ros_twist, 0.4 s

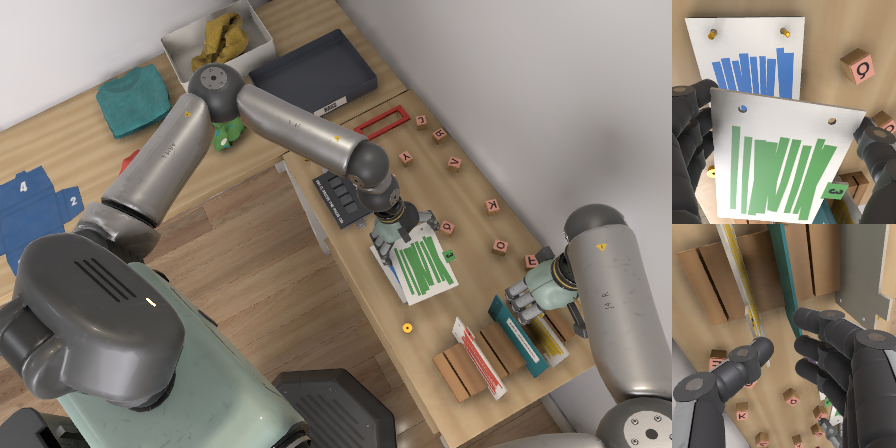R 547 -255 969, -15 15 -98, -87 44 20, 15, tips 0 -17 145, 23 16 147, 0 16 147, -23 16 146. L 533 22 898, 16 -14 -98, 89 -40 21, 105, tips 0 64 145, 23 -56 147, 0 -59 147, -23 -61 147. Base. Camera 191 -289 1892, 24 41 -88, 68 -72 -15

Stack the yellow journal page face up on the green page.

right_twist: {linear: {x: 0.015, y: -0.073, z: -0.039}, angular: {x: -0.26, y: -0.27, z: 0.28}}
right_gripper: {position: 0.016}
right_thumb: {thumb_x: 0.000, thumb_y: 0.000, thumb_z: 0.000}
right_index: {index_x: 0.000, index_y: 0.000, index_z: 0.000}
right_middle: {middle_x: 0.000, middle_y: 0.000, middle_z: 0.000}
right_ring: {ring_x: 0.000, ring_y: 0.000, ring_z: 0.000}
left_twist: {linear: {x: -0.015, y: 0.061, z: -0.088}, angular: {x: 0.28, y: 0.38, z: 0.34}}
left_gripper: {position: 0.090}
left_thumb: {thumb_x: 0.000, thumb_y: 0.000, thumb_z: 0.000}
left_index: {index_x: 0.000, index_y: 0.000, index_z: 0.000}
left_middle: {middle_x: 0.000, middle_y: 0.000, middle_z: 0.000}
left_ring: {ring_x: 0.000, ring_y: 0.000, ring_z: 0.000}
cmd_vel: {linear: {x: 0.000, y: 0.000}, angular: {z: 0.000}}
